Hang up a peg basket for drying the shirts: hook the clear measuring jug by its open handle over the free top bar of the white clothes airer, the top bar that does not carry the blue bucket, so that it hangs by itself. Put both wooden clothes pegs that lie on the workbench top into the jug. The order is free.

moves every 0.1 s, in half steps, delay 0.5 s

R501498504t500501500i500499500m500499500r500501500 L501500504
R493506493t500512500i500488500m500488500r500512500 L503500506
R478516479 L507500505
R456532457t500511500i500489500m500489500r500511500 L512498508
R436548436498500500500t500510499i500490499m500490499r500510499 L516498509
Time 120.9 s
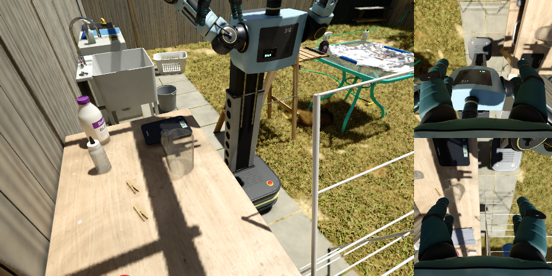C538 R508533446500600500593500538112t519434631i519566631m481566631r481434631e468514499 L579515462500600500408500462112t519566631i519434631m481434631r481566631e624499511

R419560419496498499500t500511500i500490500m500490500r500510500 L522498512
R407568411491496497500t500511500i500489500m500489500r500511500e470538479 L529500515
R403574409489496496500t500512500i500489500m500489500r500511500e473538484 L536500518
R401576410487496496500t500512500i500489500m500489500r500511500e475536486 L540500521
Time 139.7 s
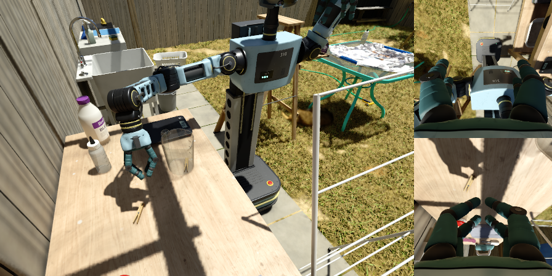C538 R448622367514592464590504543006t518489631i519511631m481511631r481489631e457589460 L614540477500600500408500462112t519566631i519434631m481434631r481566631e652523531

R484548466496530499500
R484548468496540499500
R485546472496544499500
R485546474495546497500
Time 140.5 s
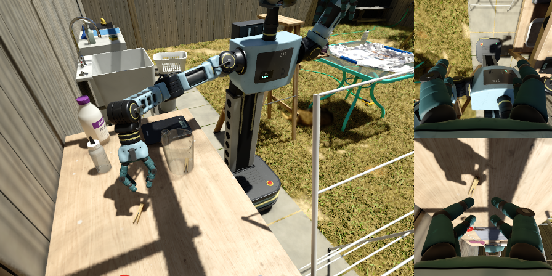C538 R444630361510592461596503530028t518478631i519522631m481522631r481478631e460595455 L614540477500600500408500462112t519566631i519434631m481434631r481566631e652523532

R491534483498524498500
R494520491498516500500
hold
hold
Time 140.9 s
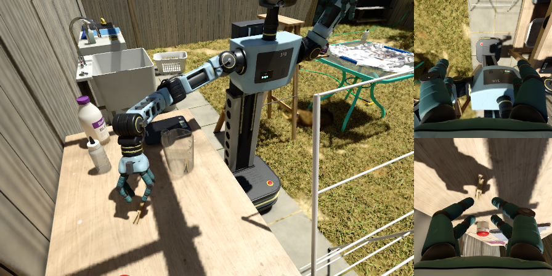C538 R442638356501591458600501504029t518478631i519523631m481523631r481478631e462599453 L614540477500600500408500462112t519566631i519434631m481434631r481566631e652523532

hold
hold
hold
R503500504t500502499i500497499m500498499r500503499
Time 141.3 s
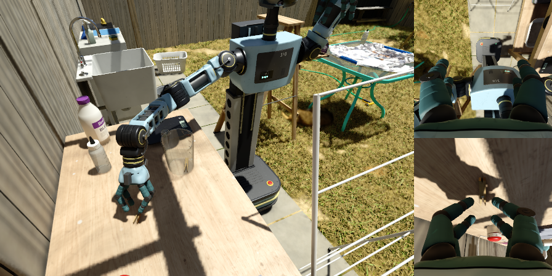C538 R440645353495590457599500488029t518478631i519523631m481523631r481478631e466601450 L614540477500600500408500462112t519566631i519434631m481434631r481566631e652523532

R503502504500498500500t500505499i500492498m500492498r500508498
R503506504500496500500t500501500i500498500m500498500r500502500
R503508504500494498500t500503500i500495499m500495499r500505499
R503508504t500500501i500500501m500500501r500500501
R503508504500494500500t500504499i500494499m500495499r500506499
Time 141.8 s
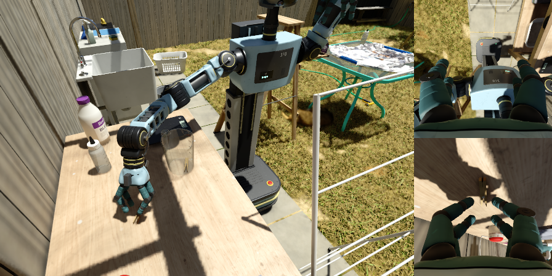C538 R439645353494590457599500486029t518478631i519522631m481523631r481478631e466602450 L614540477500600500408500462112t519566631i519434631m481434631r481566631e652523532

R501508504t500501500i500499500m500499500r500501500
R501508504t500500501i500502501m500502501r500498501
R501510504t500498501m500503501r500496501
R502510502
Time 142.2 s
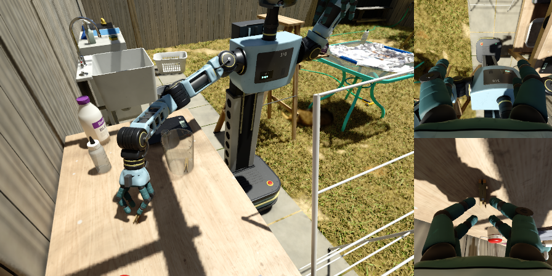C538 R440646353495590457599500488020t518481631i519518630m481518630r481483630e466602450 L614540477500600500408500462112t519566631i519434631m481434631r481566631e652523532

R503510504
R501510504
R501510504
R501510504
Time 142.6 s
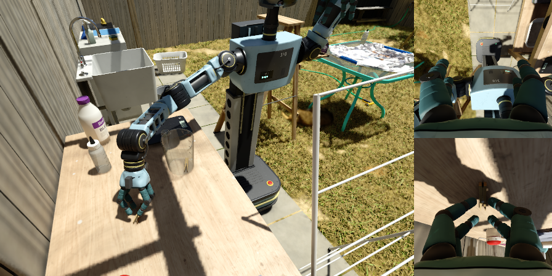C538 R440648353496590457600500491018t518482631i519517631m481517630r481484630e466602449 L614540477500600500408500462112t519566631i519434631m481434631r481566631e652523532

R502510502
R500498502
Rt500501500i500501500
R500498502
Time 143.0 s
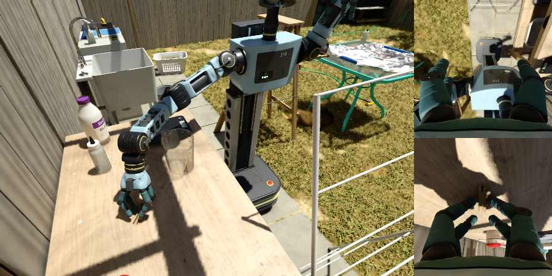C538 R440650353496590457600500491021t518481631i519518631m481518631r481482631e466603449 L614540477500600500408500462112t519566631i519434631m481434631r481566631e652523532

hold
hold
hold
Rt500505500i500496500m500496500r500505500
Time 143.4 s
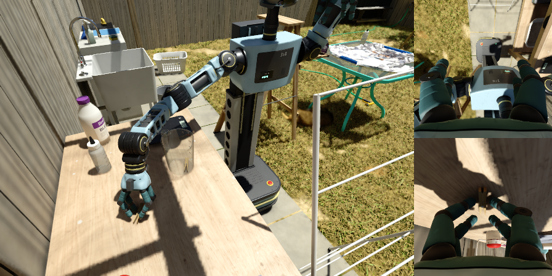C538 R440651353496590457600500491021t518481631i519518631m481518631r481482631e467603449 L615540477500600500408500462112t519566631i519434631m481434631r481566631e652523532

R502500502
Rt500505500i500495500m500496500
Rt500504500i500495500m500496500r500504500
Rt500503499i500496499m500496499r500504499
Rt500507498i500491497m500491497r500509497
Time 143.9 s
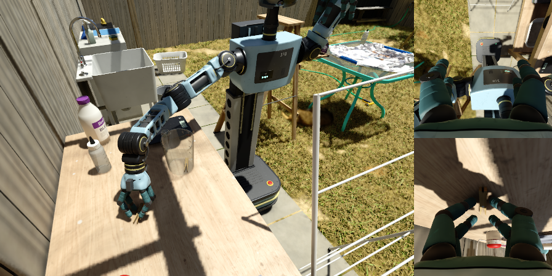C538 R440651353496590457600500491021t518481631i519519631m481518631r481482631e467603449 L614540477500600500408500462112t519566631i519434631m481434631r481566631e652523532

Rt500508497i500489496m500490496r500511496
hold
R501486506r500505498
R504460510t500505498i500491497m500497499r500502499
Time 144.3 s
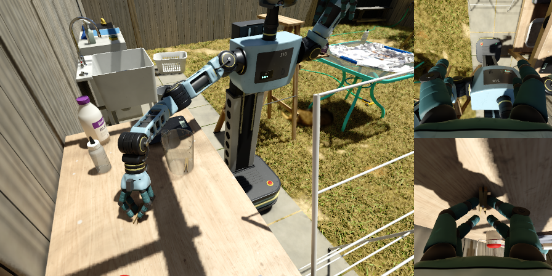C538 R440651353496590457600500491011t518487631i519514631m481514631r481486631e467603449 L614540477500600500408500462112t519566631i519434631m481434631r481566631e652523532

R510426521502494502500t500503499i500494498m500500501r500499500
R518398535507484503500i500495499m500501501r500498501
R527386550513474504500t500502499
R533388561517466505500i500495498
